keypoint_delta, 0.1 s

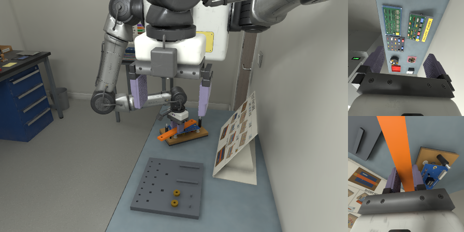R 19 636 991, 0 100 0, -69 0 72, 29. L -4 173 351, 0 100 0, 97 0 -24, 94. Base. Camera 779, 0 50 87, 100 0 0

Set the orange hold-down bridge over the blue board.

R513500552491500503511500498 L500500500 B500500500
